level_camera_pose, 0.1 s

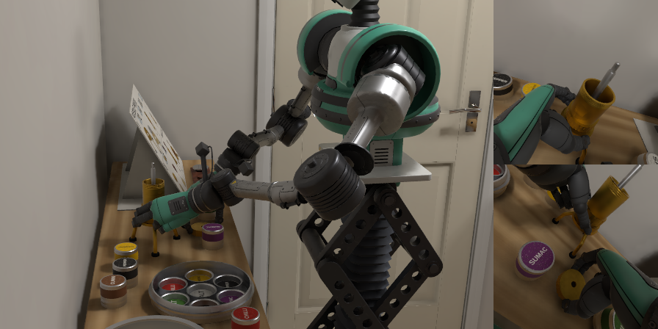R -97 616 1475, 0 100 0, -97 0 -25, 52, tips 15 13 124, 24 80 125, 6 80 125, -10 40 62, -21 39 56. L -200 559 1396, -38 58 72, 87 -5 49, 60, tips 15 -12 125, 24 -85 126, 6 -90 126, -10 -43 56, -22 -41 51. Base. Camera 633, 0 30 96, 100 -2 0
R476654619500600500403500475052t500500500i500500500m500500500r500500500l500500500 L450640599462558572587495549060t500500500i500500500m500500500r500500500l500500500 B500500500

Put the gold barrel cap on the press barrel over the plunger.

R476651619500600500405500469036t501524496i499488499m500487497r500500497l501501498 L450640599462558572587495549045t500490499i499504500m500506499l501500500
